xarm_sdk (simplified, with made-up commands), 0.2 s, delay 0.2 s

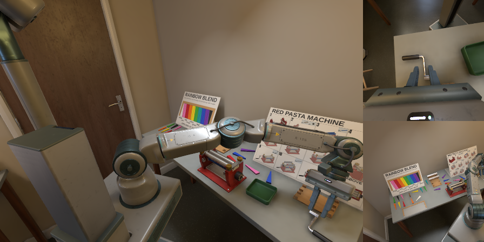R 209 -610 834, -43 27 -86, 55 84 -1, 24. Base. Camera -308 -416 1371, 82 42 -38, 41 -91 -13
arm.set_servo_cartesian([209.1, -610.1, 834.2, -179.2, -30.3, 146.5])
arm.set_gripper_position(188)
base.move(0.0, 0.0, 0.0)

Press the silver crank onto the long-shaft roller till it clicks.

arm.set_servo_cartesian([210.4, -609.2, 826.8, -179.2, -30.1, 146.7])
